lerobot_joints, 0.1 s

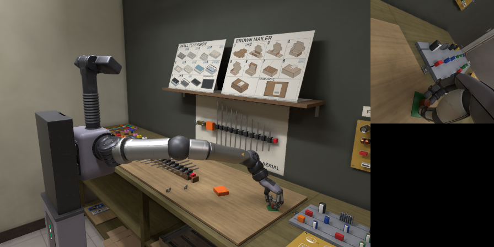R joints 113 59 34 46 -90 -53 65, 522 -614 32, 0 0 -100, 31 -95 0, 13, tips 13 26 105, 20 53 105, 5 51 105, -8 34 56. Torso joints 680. Base. Camera -334 -1104 572, 62 75 -22, 77 -64 0
{"j1.pos": 113.0, "j2.pos": 58.7, "j3.pos": 34.4, "j4.pos": 46.2, "j5.pos": -90.3, "j6.pos": -53.1, "j7.pos": 64.5, "grip.pos": 16, "thumb_x.pos": 12.9, "thumb_y.pos": 26.4, "thumb_z.pos": 104.5, "index_x.pos": 19.7, "index_y.pos": 53.1, "index_z.pos": 105.1, "middle_x.pos": 5.2, "middle_y.pos": 50.7, "middle_z.pos": 105.4, "ring_x.pos": -8.5, "ring_y.pos": 33.9, "ring_z.pos": 56.0, "t1.pos": 679.8, "forward.pos": 0.0, "left.pos": 0.0, "turn_left.pos": 0.0}

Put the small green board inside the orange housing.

{"j1.pos": 113.0, "j2.pos": 58.7, "j3.pos": 34.4, "j4.pos": 46.2, "j5.pos": -90.3, "j6.pos": -53.1, "j7.pos": 64.5, "grip.pos": 6, "thumb_x.pos": 12.8, "thumb_y.pos": 29.5, "thumb_z.pos": 104.5, "index_x.pos": 19.7, "index_y.pos": 49.1, "index_z.pos": 105.1, "middle_x.pos": 5.2, "middle_y.pos": 45.7, "middle_z.pos": 105.4, "ring_x.pos": -8.5, "ring_y.pos": 33.9, "ring_z.pos": 56.1, "t1.pos": 679.8, "forward.pos": 0.0, "left.pos": 0.0, "turn_left.pos": 0.0}
